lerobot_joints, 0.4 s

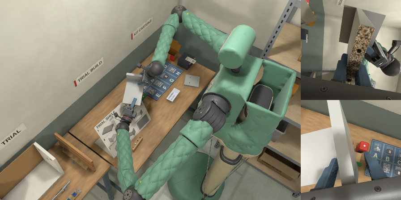R joints 88 29 -98 132 -130 95 80, 609 12 1228, 55 -5 -83, 32 -91 26, 54. L joints 33 63 -66 118 8 41 -47, 574 143 1165, 11 -96 25, -9 24 97, 16. Torso joints 933. Base. Camera 39 1030 2596, 25 -53 -81, -88 -47 4
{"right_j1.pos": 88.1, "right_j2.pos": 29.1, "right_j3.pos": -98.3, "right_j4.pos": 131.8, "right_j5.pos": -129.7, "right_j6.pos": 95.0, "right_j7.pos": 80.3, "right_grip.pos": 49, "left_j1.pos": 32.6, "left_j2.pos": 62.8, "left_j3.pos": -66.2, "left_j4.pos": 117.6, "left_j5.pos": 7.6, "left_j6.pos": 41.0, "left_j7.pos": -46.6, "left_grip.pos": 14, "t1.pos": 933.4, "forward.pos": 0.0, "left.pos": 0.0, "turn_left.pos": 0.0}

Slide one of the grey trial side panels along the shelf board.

{"right_j1.pos": 88.0, "right_j2.pos": 29.0, "right_j3.pos": -98.3, "right_j4.pos": 131.7, "right_j5.pos": -129.6, "right_j6.pos": 95.0, "right_j7.pos": 80.2, "right_grip.pos": 13, "left_j1.pos": 32.2, "left_j2.pos": 62.6, "left_j3.pos": -65.9, "left_j4.pos": 117.4, "left_j5.pos": 7.9, "left_j6.pos": 41.4, "left_j7.pos": -47.1, "left_grip.pos": 0, "t1.pos": 933.4, "forward.pos": -0.1, "left.pos": 0.0, "turn_left.pos": 0.0}
